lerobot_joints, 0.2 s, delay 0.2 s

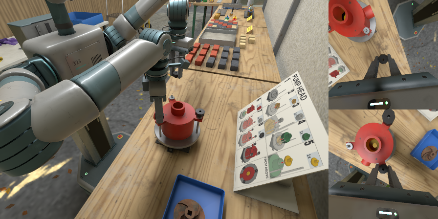R joints 104 27 -84 109 -75 97 -128, 527 -77 172, 0 0 -100, 52 -85 -1, 32. L joints 136 37 -120 121 122 -74 151, 477 178 201, 0 0 -100, -99 15 0, 32. Torso joints 631. Base. Camera 753 -444 586, -36 65 -67, 88 47 -2
{"right_j1.pos": 103.7, "right_j2.pos": 27.1, "right_j3.pos": -84.4, "right_j4.pos": 109.2, "right_j5.pos": -74.5, "right_j6.pos": 96.7, "right_j7.pos": -127.7, "right_grip.pos": 25, "left_j1.pos": 136.4, "left_j2.pos": 37.2, "left_j3.pos": -120.0, "left_j4.pos": 120.6, "left_j5.pos": 122.1, "left_j6.pos": -74.5, "left_j7.pos": 150.7, "left_grip.pos": 25, "t1.pos": 630.9, "forward.pos": 0.0, "left.pos": 0.0, "turn_left.pos": 0.0}

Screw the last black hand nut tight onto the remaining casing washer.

{"right_j1.pos": 106.8, "right_j2.pos": 27.0, "right_j3.pos": -88.4, "right_j4.pos": 109.1, "right_j5.pos": -72.8, "right_j6.pos": 93.8, "right_j7.pos": -92.9, "right_grip.pos": 0, "left_j1.pos": 136.4, "left_j2.pos": 37.2, "left_j3.pos": -120.0, "left_j4.pos": 120.6, "left_j5.pos": 122.1, "left_j6.pos": -74.5, "left_j7.pos": 150.6, "left_grip.pos": 17, "t1.pos": 630.4, "forward.pos": 0.0, "left.pos": 0.0, "turn_left.pos": 0.0}
